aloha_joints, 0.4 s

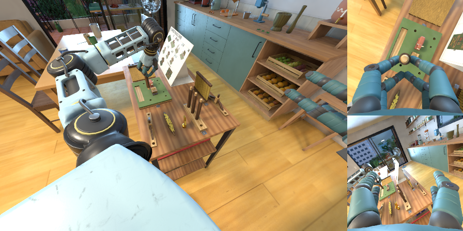R joints 39 25 -23 139 50 -63 128, 439 5 386, 58 81 -7, 73 -56 -38, 112, tips 19 -66 131, 19 66 131, -19 66 131, -19 -66 131. L joints 78 92 -67 98 -112 104 4, 380 601 196, -4 40 -92, 100 7 -1, 15, tips 19 15 130, 19 -16 131, -19 -8 128, -19 5 128. Torso joints 645. Base. Head 49 50. Camera 103 60 541, 42 49 -77, 76 -65 0
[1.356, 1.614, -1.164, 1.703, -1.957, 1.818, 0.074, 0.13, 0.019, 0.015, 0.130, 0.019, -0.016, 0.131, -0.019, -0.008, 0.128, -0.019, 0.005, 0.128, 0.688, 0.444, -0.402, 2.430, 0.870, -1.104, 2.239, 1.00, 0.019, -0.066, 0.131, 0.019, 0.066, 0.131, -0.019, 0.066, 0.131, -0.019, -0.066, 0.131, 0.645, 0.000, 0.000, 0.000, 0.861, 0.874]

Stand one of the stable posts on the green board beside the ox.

[1.326, 1.448, -1.153, 1.196, -2.083, 1.628, -0.243, 0.00, 0.019, 0.007, 0.127, 0.019, -0.002, 0.125, -0.019, -0.001, 0.125, -0.019, -0.002, 0.125, 0.687, 0.444, -0.401, 2.430, 0.871, -1.103, 2.238, 1.00, 0.019, -0.066, 0.131, 0.019, 0.066, 0.131, -0.019, 0.066, 0.131, -0.019, -0.066, 0.131, 0.645, 0.000, 0.000, 0.000, 0.860, 0.874]
